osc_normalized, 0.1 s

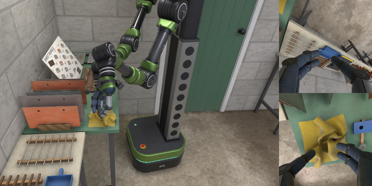R 481 340 867, -1 0 -100, -21 -98 0, 46, tips 0 -31 144, 12 33 146, -12 33 146. L 505 594 1056, 31 24 -92, -40 91 10, 24, tips 0 21 146, 12 -20 146, -12 -20 146. Base. Camera 536 1246 1583, -24 -80 -56, -97 25 5

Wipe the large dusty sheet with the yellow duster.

[0.004, 0.003, -0.076, 0.000, 0.000, 0.000, 0.06, 0.000, 0.000, 0.000, 0.000, 0.000, 0.000, 0.000, 0.000, 0.000, 0.000, 0.000, 0.000, 0.000, 0.000, 0.000, 0.62, 0.000, 0.000, 0.000, 0.000, 0.000, 0.000, 0.000, 0.000, 0.000, 0.000, 0.000, 0.000]
